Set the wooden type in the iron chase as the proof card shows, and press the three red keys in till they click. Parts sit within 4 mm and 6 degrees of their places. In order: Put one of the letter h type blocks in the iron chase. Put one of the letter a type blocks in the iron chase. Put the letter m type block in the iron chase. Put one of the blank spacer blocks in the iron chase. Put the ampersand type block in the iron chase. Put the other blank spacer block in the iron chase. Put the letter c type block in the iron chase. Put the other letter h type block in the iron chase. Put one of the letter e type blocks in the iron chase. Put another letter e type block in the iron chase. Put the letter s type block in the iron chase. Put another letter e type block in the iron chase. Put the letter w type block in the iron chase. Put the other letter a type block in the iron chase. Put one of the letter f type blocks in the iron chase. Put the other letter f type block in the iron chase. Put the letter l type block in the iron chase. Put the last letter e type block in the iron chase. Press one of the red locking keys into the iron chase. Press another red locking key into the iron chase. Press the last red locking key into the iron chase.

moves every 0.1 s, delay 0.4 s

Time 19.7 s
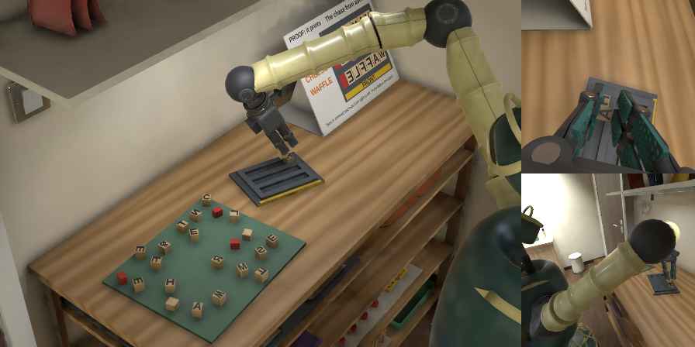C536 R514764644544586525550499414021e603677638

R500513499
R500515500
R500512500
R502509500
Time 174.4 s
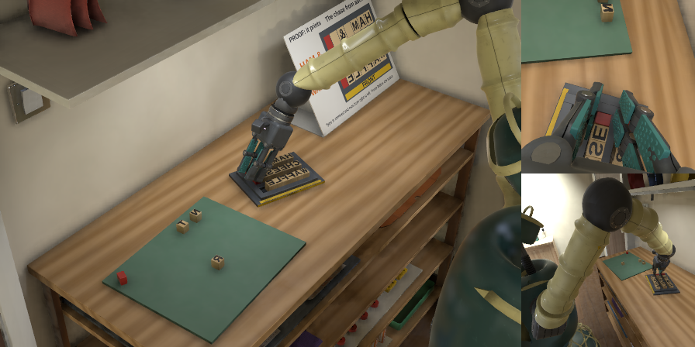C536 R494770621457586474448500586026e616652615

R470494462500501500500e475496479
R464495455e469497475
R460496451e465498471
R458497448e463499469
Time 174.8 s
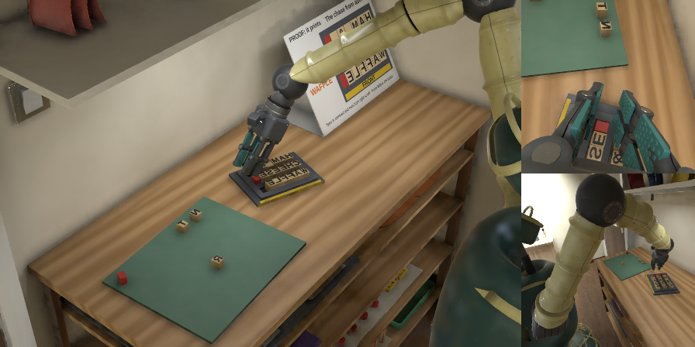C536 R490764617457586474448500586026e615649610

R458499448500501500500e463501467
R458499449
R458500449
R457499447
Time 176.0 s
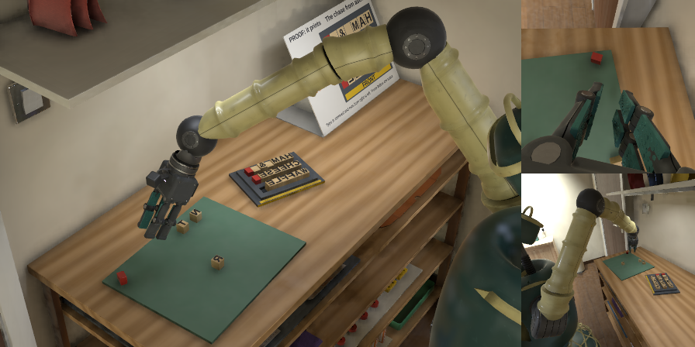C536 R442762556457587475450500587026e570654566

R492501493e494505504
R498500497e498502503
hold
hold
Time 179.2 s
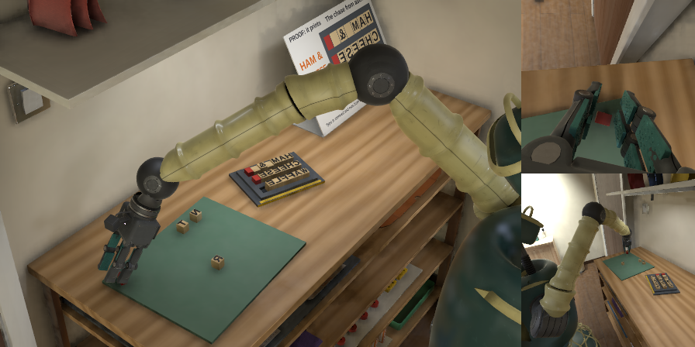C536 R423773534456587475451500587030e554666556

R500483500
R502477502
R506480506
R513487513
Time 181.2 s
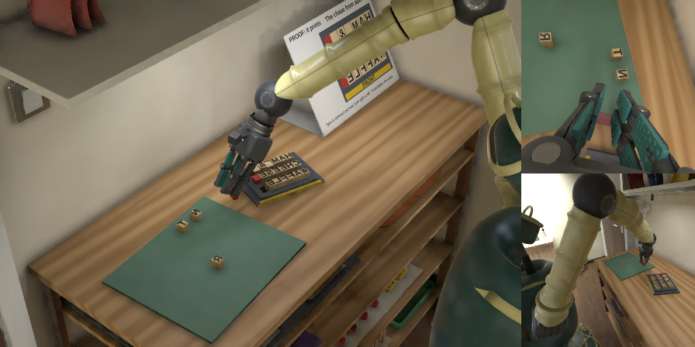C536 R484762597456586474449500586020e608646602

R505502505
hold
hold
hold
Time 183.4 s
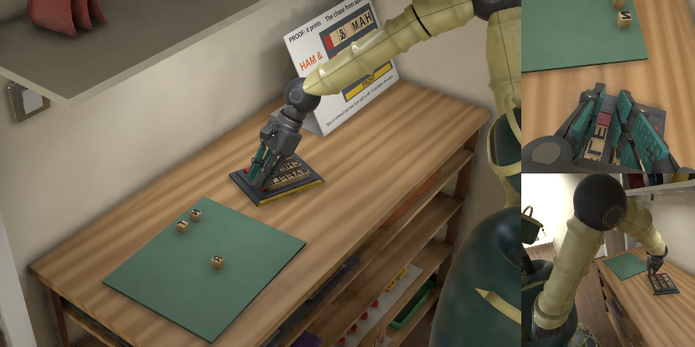C536 R499771613457586474449500586020e621650614

hold
hold
R499502500
R499499499
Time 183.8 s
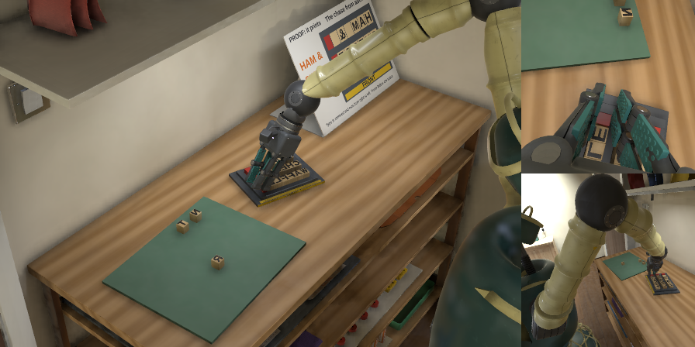C536 R499772613457587475449499586020e620651615

R500498499
hold
hold
R499498500499500500510
R499498500500500500506
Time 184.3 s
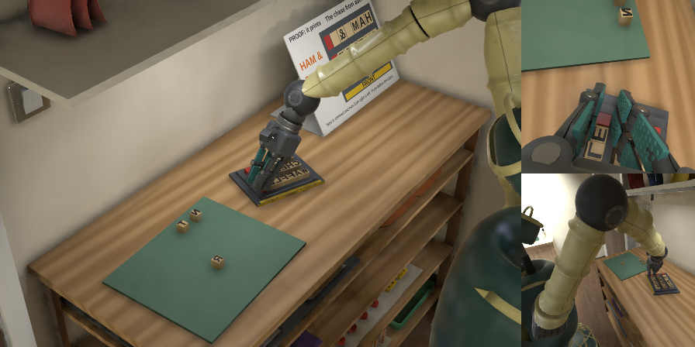C536 R499772613457587474449500586020e620651614

hold
hold
R501494499
R501483499e509496498
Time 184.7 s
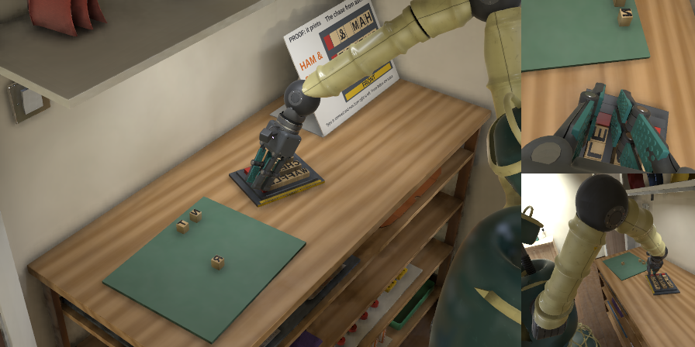C536 R498772613457586474449500586025e620651615

R501475500e512494495
R502474503
R503479504
R503483505
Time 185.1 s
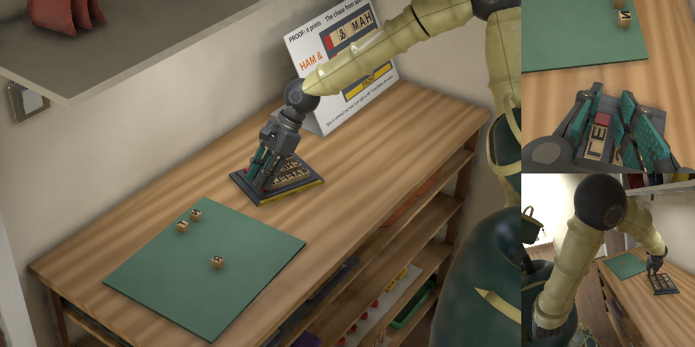C536 R499770613457586474449500586026e620650614

R503490504
hold
hold
hold
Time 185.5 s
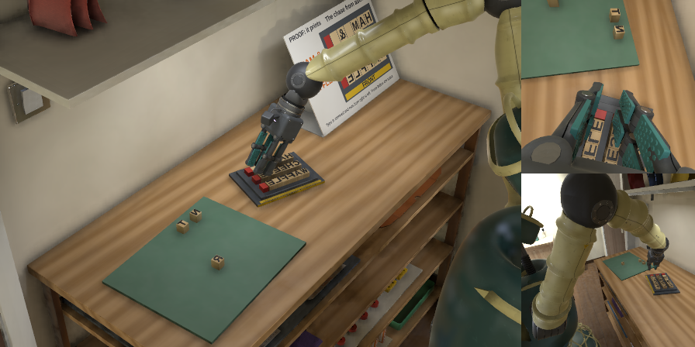C536 R500760614457586475449499586026e626647611

R502497503500500499540
R506494507501500498540
R511488514502500496540
R515484520503500495540
R518482525504500494540
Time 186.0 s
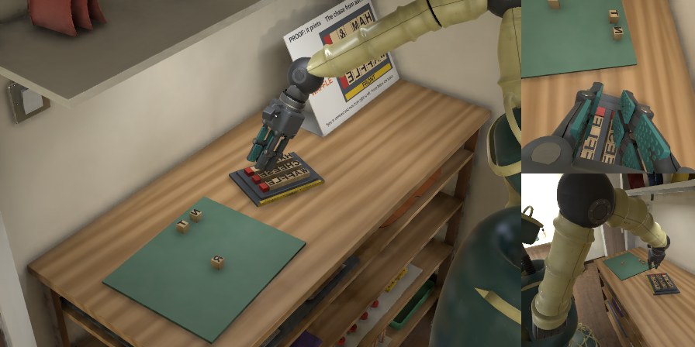C536 R500758615457586474449500586026e627647611

R518482526504499493532e507494490
R514486519503500494500
R509492513502500496500
R504496505
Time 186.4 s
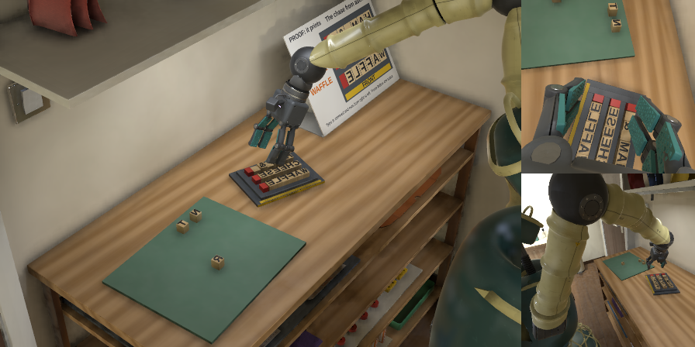C536 R504754621461589477449500586080e630644608

hold
R500500500
hold
hold
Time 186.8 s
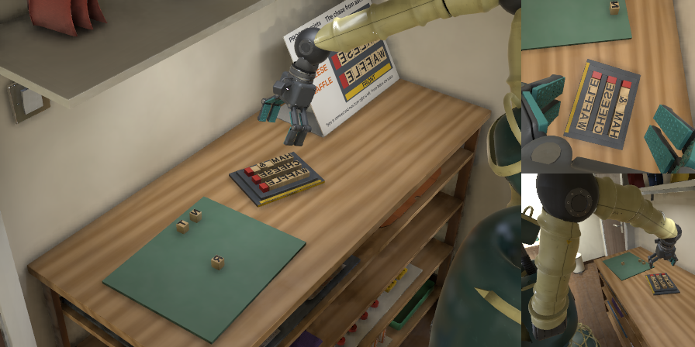C536 R510748629468593480448500586112e632642604

hold
hold
hold
hold
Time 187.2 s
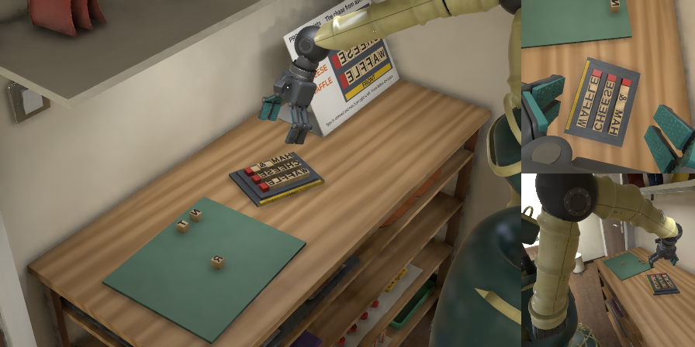C536 R511747630468593481448500585112e632642604

hold
hold
hold
hold
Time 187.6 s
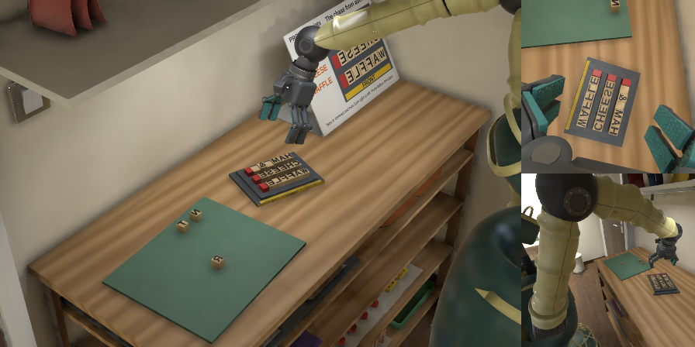C536 R511747630468593481448500586112e632642604

done
